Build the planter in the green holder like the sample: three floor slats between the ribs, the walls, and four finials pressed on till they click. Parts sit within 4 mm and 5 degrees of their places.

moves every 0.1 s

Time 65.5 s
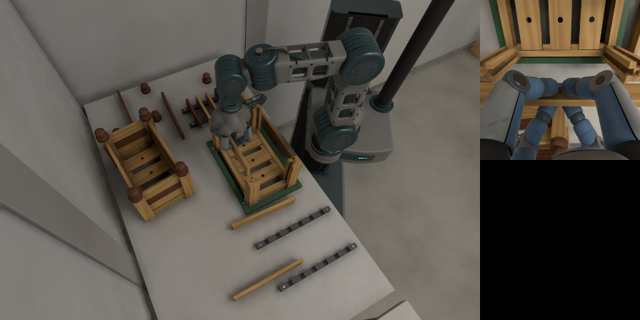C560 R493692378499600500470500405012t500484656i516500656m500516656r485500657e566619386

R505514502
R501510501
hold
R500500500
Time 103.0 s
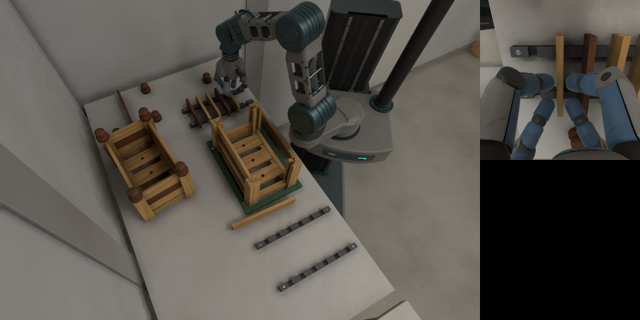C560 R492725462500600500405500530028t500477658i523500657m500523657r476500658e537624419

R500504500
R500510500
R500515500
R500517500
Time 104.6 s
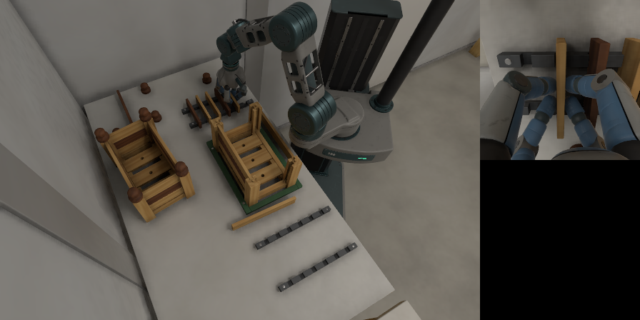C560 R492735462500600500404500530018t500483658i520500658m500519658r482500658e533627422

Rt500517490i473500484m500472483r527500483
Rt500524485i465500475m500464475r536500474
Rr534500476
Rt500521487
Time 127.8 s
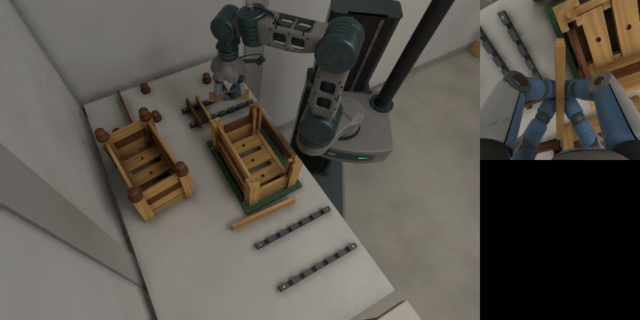C560 R491692425499600501436500423010t500486655i513500655m500516656r485500656e559619395

R516500475500470499500
R511509482500479500500
R505514491500489500500
R502515497
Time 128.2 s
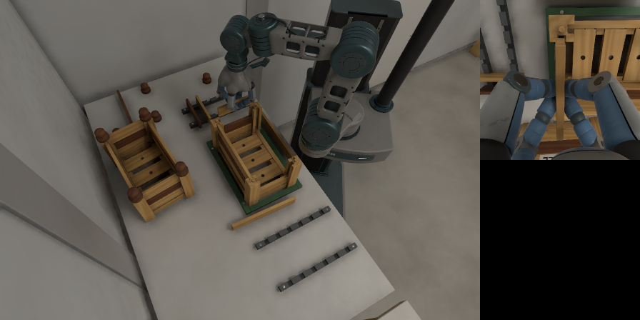C560 R497693416499600501470500405010t500486655i513500655m500516656r485500656e565619391

R500510500t500518489i470501478m499468477r533501476
hold
R501500500
R501500499
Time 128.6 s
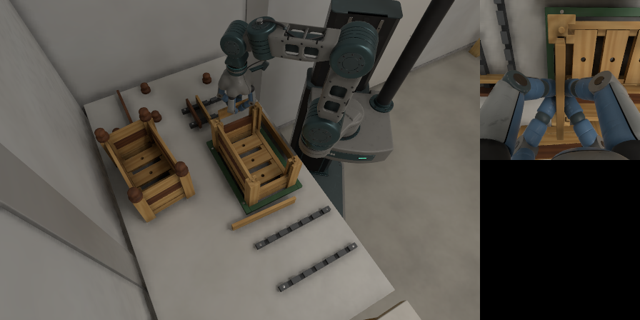C560 R497696416500600501471501404011t500485655i514500656m500515656r485500656e565619391

hold
R500502500
R500506500
R500509500
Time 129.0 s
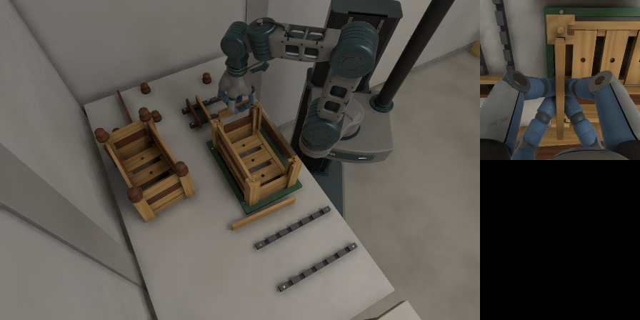C560 R497697415500600501471501404012t500485655i515500656m500515656r485500656e565619391

R500509500
R500506500
R500503500
Ri468501477m499468477r533501476
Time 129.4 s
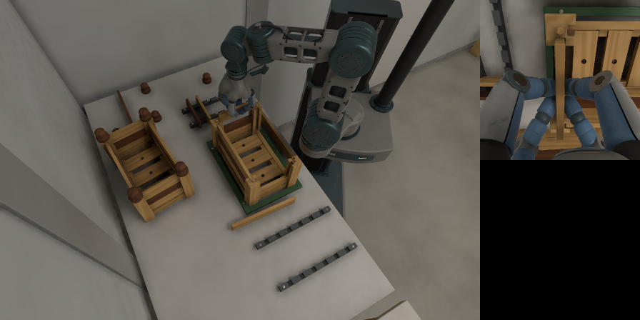C560 R497700415500600501471501404012t500485655i515500656m500515656r485500656e564619391

hold
hold
R500510501
R500520500i468501477m499468477r533501476
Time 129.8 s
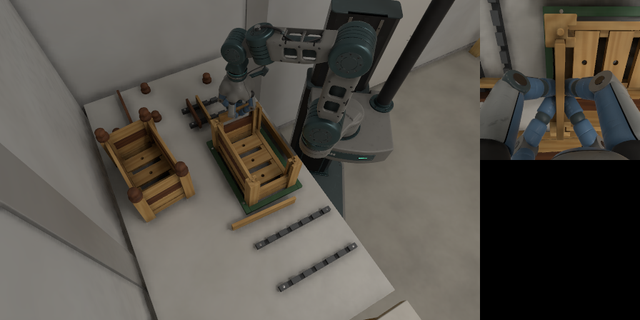C560 R497701415500600501471501404012t500485655i515500656m500515656r485500656e564619392

R500522500i468501477m499468477r533501476
R500517500t500515492i475501484m499475484r526501483
R500509500500500500500t500505497i491500495m500491495r509500495
R500503500t500499500i501500500m500501500r499500500
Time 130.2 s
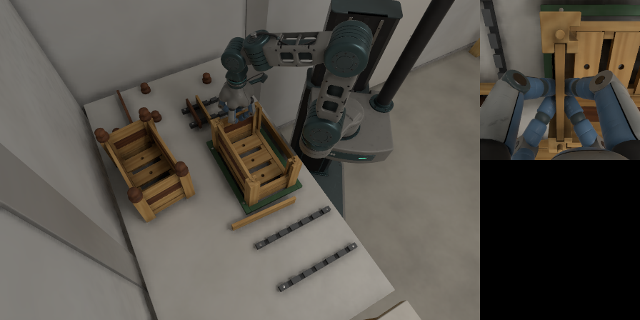C560 R497709415500600501471500404012t500484656i516500656m500516656r484500656e562619392

Rt500497500i503500500m500503500r497500500
Rt500495500i505500500m500505500r495500500
Rt500491500i509500500m500509500r491500500
Rt500490501i510500501m500510501r490500501
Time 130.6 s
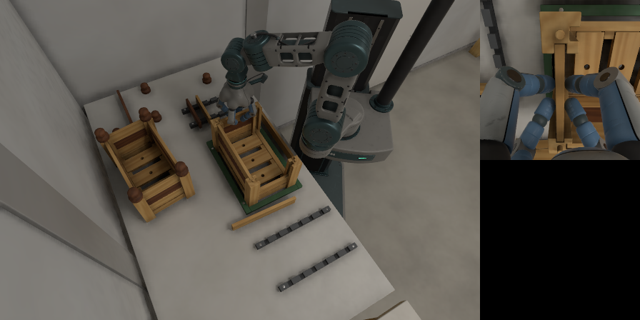C560 R497709415500600501471500404028t500476656i523500656m500523656r477500656e561619392

Rt500494501i507500501m500507501r493500501
Rt500498501i503500501m500503501r497500501
Rm500500501
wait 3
R500490500
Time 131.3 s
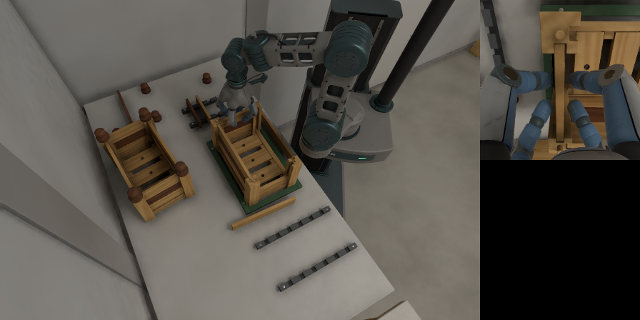C560 R497709415500600501471500404036t500472657i528500658m500528658r472500658e562619392

R499480501500501500500t500504501i495500500m500496500r505500500
R494475504500507500500
R487477508500514500500t500502500i496500499m500496499r504500499
R476485516500524500500t500508496i486500494m500486494r513500494
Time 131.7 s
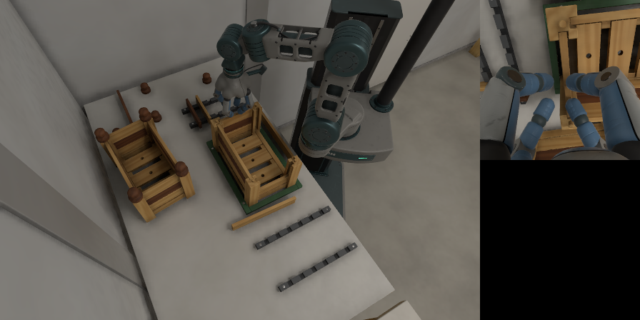C560 R495699417499600501461501408029t500476658i524500657m500524658r476500657e561619393

R467495522499534500500t500501500i499500500m500499500r501500500
R462505525499540500500i502500501r498500501
R461511525500541500500
R462516525500541500500
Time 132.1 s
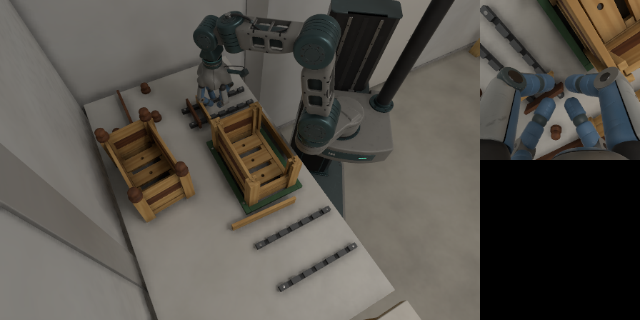C560 R480700426501600500419501442026t500477658i522500657m500522657r478500657e545621401

R461520525500541501500
R461524526500541501500
R462528525500540501500
R465535523501537501500
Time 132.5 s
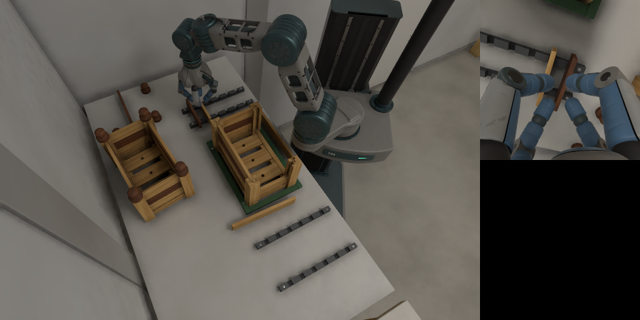C560 R461712438502600500400502505027t500477658i523500657m500523657r477500657e527628410

R470539520501532501500
R481535512500520502500
R492527505500508502500
R499514500
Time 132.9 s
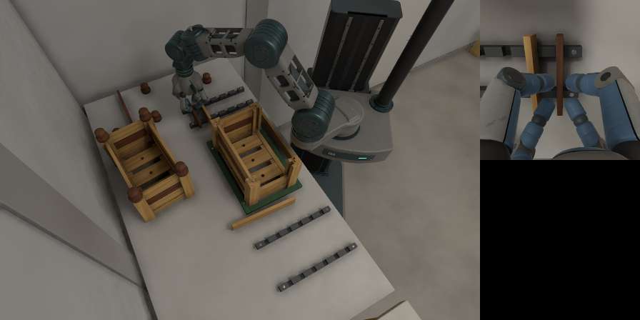C560 R454725442501600500404501530027t500477658i523500657m500523657r477500657e517635416

hold
R500500500
hold
R500500500500500500500
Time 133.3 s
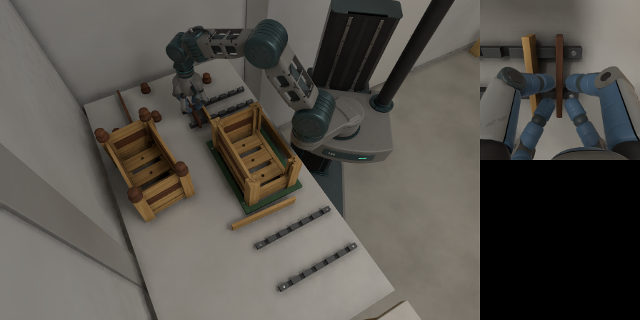C560 R454725442500600500404500529027t500477658i523500657m500523657r477500657e517635416

R500504501
R501510501
R501515501
R500517500
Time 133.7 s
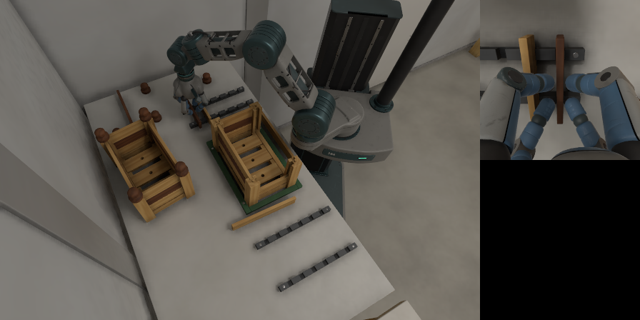C560 R454730443500600500404500529027t500477658i523500657m500523657r477500657e516637417

R500517500
R500516500
R501511500
hold
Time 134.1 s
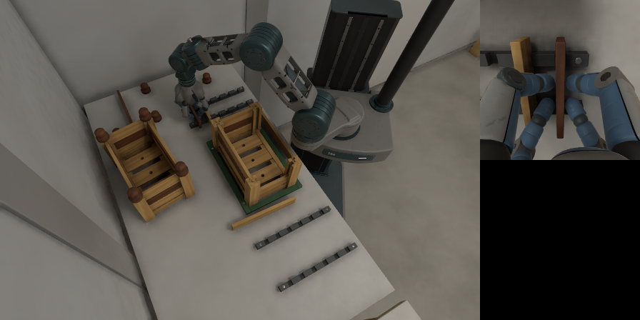C560 R455736443501600500404501529027t500477658i523500657m500523657r477500657e514639417

hold
R500500499
Rt500506500i496500500m500495500r504500500
hold
Rt500506500i496500500m500495500r504500500
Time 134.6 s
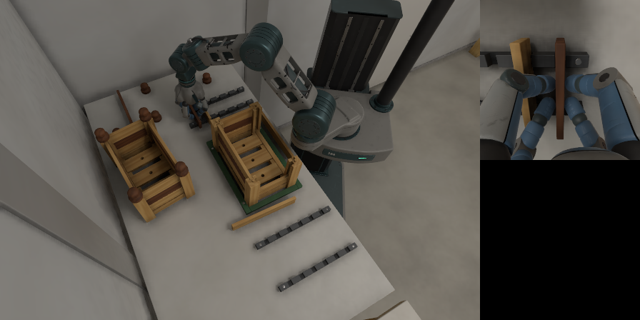C560 R455736443500600500404500529020t500481658i521500657m500520658r479500657e514639417

Rt500506499i496500500m500495499r504500500
Rt500501499i501500500m500499500r505500500
Rt500506497i492500497m500492496r507500497
Rt500515491i478500487m500478487r520500488
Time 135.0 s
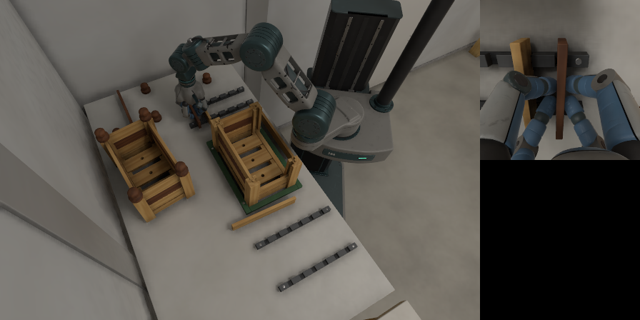C560 R455736443500600500404500529015t500484657i519500657m500518658r483500657e514639417

Rt500523486i466500478m500466477r531500478
Rt500524485i465500475m500464474r533500476
Ri466500476m500465475r531500478
Rr530500479
